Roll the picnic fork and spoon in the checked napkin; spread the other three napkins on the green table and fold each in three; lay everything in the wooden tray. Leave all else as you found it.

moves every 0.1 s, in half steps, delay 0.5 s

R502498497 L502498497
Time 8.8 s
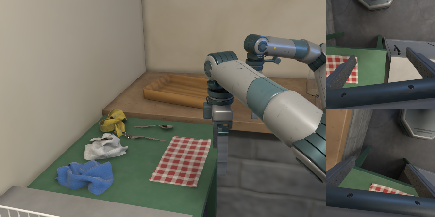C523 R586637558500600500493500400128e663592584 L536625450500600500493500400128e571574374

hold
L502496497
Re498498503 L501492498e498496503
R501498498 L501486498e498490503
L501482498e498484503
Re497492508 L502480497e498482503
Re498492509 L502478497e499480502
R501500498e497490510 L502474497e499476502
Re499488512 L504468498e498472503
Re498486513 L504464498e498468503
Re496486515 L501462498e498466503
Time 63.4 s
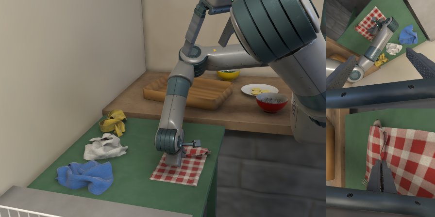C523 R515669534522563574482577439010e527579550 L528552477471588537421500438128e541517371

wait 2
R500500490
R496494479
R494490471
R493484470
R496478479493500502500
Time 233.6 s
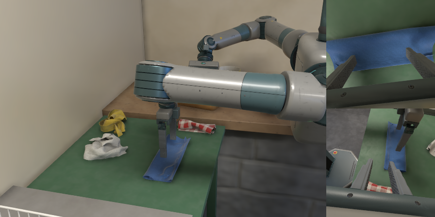C523 R535630577480571432404500528040e625572659 L501662533500600500529500596128e495567453

L501526496
L501518496
L501508498
hold
hold
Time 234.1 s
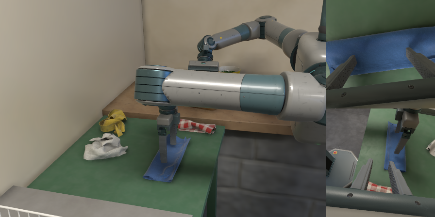C523 R535630577480571432404500528040e625572659 L501668533500600500529500596128e495569454

hold
hold
hold
L502500497
L502502497
hold
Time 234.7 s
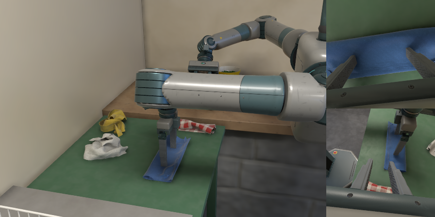C523 R535630577480571432404500528040e625571659 L501671533500600500529500596128e495571454

L501502498
L501502498
L501504498
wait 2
L501502496500502500500
L498502486500510500500
L492502474500522500500
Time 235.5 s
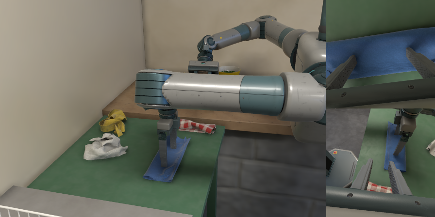C523 R535630577480571432404500528040e625571659 L501672533500600500528500596128e495572454

L489502464500530500500
L487502460500532500500
L487502460500534500500
L487502460500534500500
L490502460498534499500
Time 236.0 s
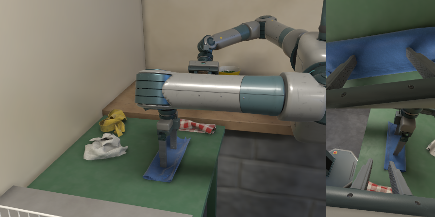C523 R535630577480571432404500528040e625571659 L501672533499600500531500595128e495572454

L489502459498534499500
L489502459498534499500
L489502462500532500500
L492502471500524500500
hold
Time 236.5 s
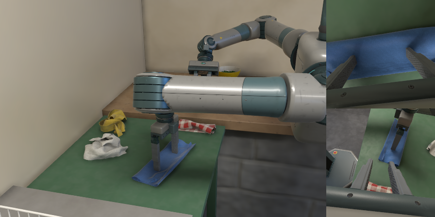C523 R535630577480571432404500528040e625571659 L498672526499600500553500585127e494572447

hold
hold
hold
hold
L497502488500506500500
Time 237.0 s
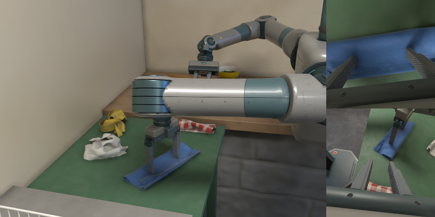C523 R535630577480571432404500528040e625571659 L496672519500600500570500571127e493572440

L492502474500518500500
L485502461500528500500
L482502454500534500500
L480502450500536500500
L482502451500538500500
L482502451500538500500
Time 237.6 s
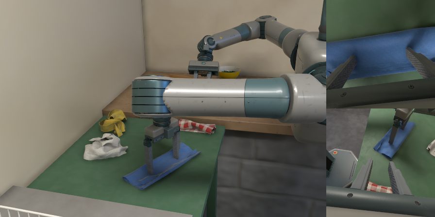C523 R535630577480571432404500528040e625571659 L496672519500600500571500571127e493572440

L482502451500538500500
L480502450500536500500
L480502450500536500500
L480502450498536499500
L482502451498538499500
